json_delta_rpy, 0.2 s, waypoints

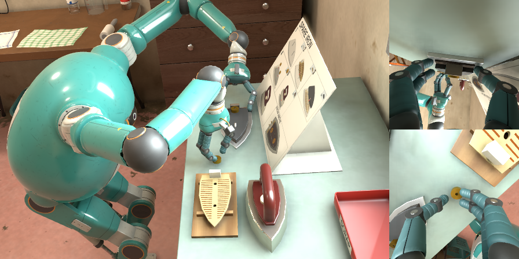R 436 -192 32, 0 0 -100, -80 -60 0, 20, tips 0 -19 145, 12 19 146, -12 17 146. L 492 47 23, -9 -79 -61, 99 -4 -9, 76, tips 0 47 146, 12 -47 147, -12 -46 146. Base. Camera 491 -1167 830, -9 80 -59, 99 4 -9

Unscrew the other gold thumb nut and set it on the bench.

{"right": {"position": {"x": 9.4, "y": 33.7, "z": 20.0}, "rotation": {"roll": 0.0, "pitch": 0.0, "yaw": -19.0}, "grip": 0.15, "thumb": {"thumb_x": 0.0, "thumb_y": 0.4, "thumb_z": 0.0}, "index": {"index_x": 0.0, "index_y": 0.1, "index_z": 0.0}, "middle": {"middle_x": 0.0, "middle_y": 0.3, "middle_z": -0.1}}, "left": {"position": {"x": -0.7, "y": 1.0, "z": -7.3}, "rotation": {"roll": 0.4, "pitch": 0.1, "yaw": -0.2}, "grip": 0.49, "thumb": {"thumb_x": 0.0, "thumb_y": -27.9, "thumb_z": -4.0}, "index": {"index_x": 0.0, "index_y": 41.2, "index_z": -9.0}, "middle": {"middle_x": 0.0, "middle_y": -0.4, "middle_z": 0.0}}}
